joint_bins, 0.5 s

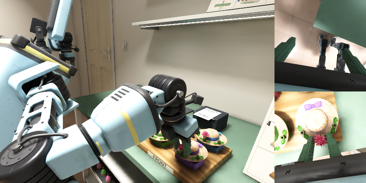R joints 144 122 -87 110 86 -89 -4, 290 -663 95, 34 -10 -93, -17 -98 4, 29. L joints 145 53 -73 129 -61 106 -98, 366 214 205, 0 0 -100, 0 -100 0, 110. Torso joints 256. Base. Camera -105 -849 407, 69 65 -31, 68 -73 0

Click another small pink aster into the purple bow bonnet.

127 128 126 127 127 130 128 1 128 128 128 128 128 128 128 255 128 128 128 128
